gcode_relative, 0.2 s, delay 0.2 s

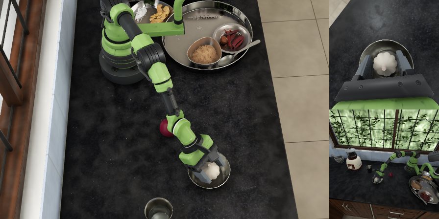R 448 255 49, 42 49 -77, 76 -65 0, 57. Camera 1074 167 1373, -54 -3 -84, 4 100 -5

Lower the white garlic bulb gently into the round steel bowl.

G91 G1 X0.0 Y0.1 Z-4.4 A0.0 B0.0 C0.0 S55.4
